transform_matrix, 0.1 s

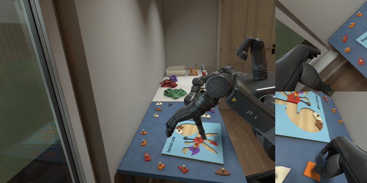R 390 -270 62, 1 0 -100, 61 79 1, 12, tips 15 28 124, 15 66 126, 7 43 74, -10 40 66, -21 39 59. L 419 419 283, 0 0 -100, -98 19 0, 96, tips 15 12 123, 21 -106 124, 4 -106 125, -13 -107 122, -28 -104 102. Base. Camera 407 981 639, 29 -91 -30, -96 -27 -11
right matrix: -0.792 0.610 0.006 0.390 0.610 0.792 0.003 -0.270 -0.002 0.006 -1.000 0.062; gripper: 0.012; thumb: 0.015 0.028 0.124; index: 0.015 0.066 0.126; middle: 0.007 0.043 0.074; ring: -0.010 0.040 0.066; little: -0.021 0.039 0.059
left matrix: -0.194 -0.981 0.000 0.419 -0.981 0.194 0.001 0.419 -0.001 0.000 -1.000 0.283; gripper: 0.096; thumb: 0.015 0.012 0.123; index: 0.021 -0.106 0.124; middle: 0.004 -0.106 0.125; ring: -0.013 -0.107 0.122; little: -0.028 -0.104 0.102
base: 0.000 0.000 0.000

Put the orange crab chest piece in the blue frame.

right matrix: -0.718 0.696 0.006 0.393 0.696 0.718 0.002 -0.288 -0.002 0.006 -1.000 0.056; gripper: 0.011
left matrix: -0.194 -0.981 0.000 0.419 -0.981 0.194 0.001 0.419 -0.001 0.001 -1.000 0.283
